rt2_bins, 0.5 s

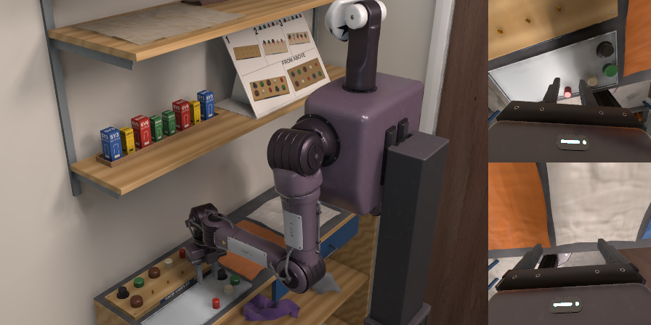R 392 -265 922, 0 0 -100, 0 -100 0, 110. L 401 187 895, 0 0 -100, -37 -93 0, 37. Base. Camera -575 1154 1966, 58 -68 -45, -76 -64 -1

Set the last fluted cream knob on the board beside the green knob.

0 128 128 128 128 128 128 0 99 89 101 127 127 107 169 128 128 128
